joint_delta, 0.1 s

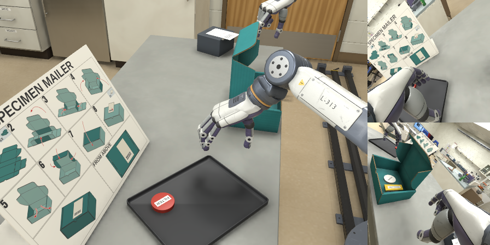R joints 70 62 -61 92 97 -54 -20, 621 -289 936, 15 14 -98, 72 67 21, 45, tips 15 6 124, 15 88 125, 7 43 74, -10 40 66, -21 39 59. L joints 73 49 -70 94 50 -74 53, 652 267 876, 0 0 -100, -99 -14 0, 76, tips 15 -2 124, 21 -92 125, 4 -92 125, -13 -92 122, -28 -94 107. Torso joints 597. Base. Camera 568 912 1374, 23 -79 -57, -96 -28 0

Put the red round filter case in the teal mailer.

R500500500500500500500499t500500500i500500500m500500500l500500500 L506481510376523549413501t500500500m500500500r500500500l500500500 B500500500
